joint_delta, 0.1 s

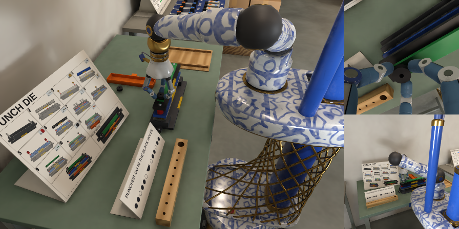R joints -78 64 -83 122 70 71 114, 423 119 955, 0 -1 -100, -89 -45 0, 26, tips 0 -22 145, 21 7 146, -11 15 144. Torso joints 593. Base. Camera 233 855 1530, 15 -73 -66, -98 -20 0

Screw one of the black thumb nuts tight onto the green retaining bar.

R501500500499500500500520t500486501i510508501m484505502 B500500500
